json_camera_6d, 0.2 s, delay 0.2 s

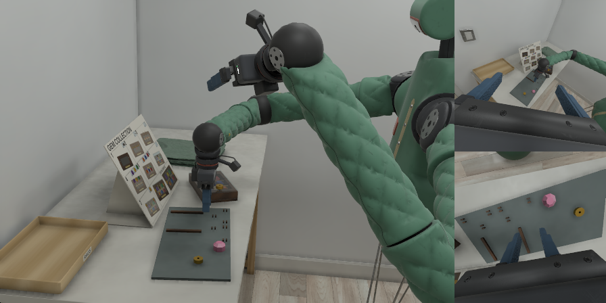R -61 158 1591, -3 95 30, -6 30 -95, 38. L 25 -137 1056, -42 13 90, 89 -14 44, 110. Base. Camera 758, 3 -95 -30
{"right": {"position": [-0.061, 0.158, 1.591], "rotation": [0.998, 0.045, -0.048, -0.059, 0.302, -0.951], "gripper": 0.038}, "left": {"position": [0.025, -0.137, 1.056], "rotation": [-0.181, -0.982, 0.062, 0.890, -0.136, 0.436], "gripper": 0.110}, "base": [0.000, 0.000, 0.000]}

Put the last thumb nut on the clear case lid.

{"right": {"position": [-0.072, 0.198, 1.497], "rotation": [0.980, -0.029, 0.198, 0.197, 0.302, -0.933], "gripper": 0.038}, "left": {"position": [0.025, -0.137, 1.055], "rotation": [-0.180, -0.982, 0.062, 0.890, -0.136, 0.436], "gripper": 0.110}, "base": [0.000, 0.000, 0.000]}
